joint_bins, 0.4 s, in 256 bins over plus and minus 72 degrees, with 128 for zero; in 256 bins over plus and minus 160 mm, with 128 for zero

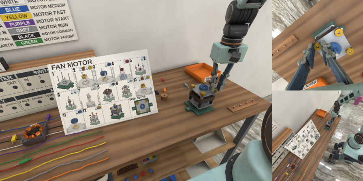R joints 39 21 6 119 -3 41 -10, 376 -225 131, 0 0 -100, 34 94 0, 19. Torso joints 405. Base. Camera 16 244 489, 77 -24 -59, -33 -94 -6

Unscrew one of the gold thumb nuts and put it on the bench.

147 130 150 128 116 129 47 16 128 128 128 128
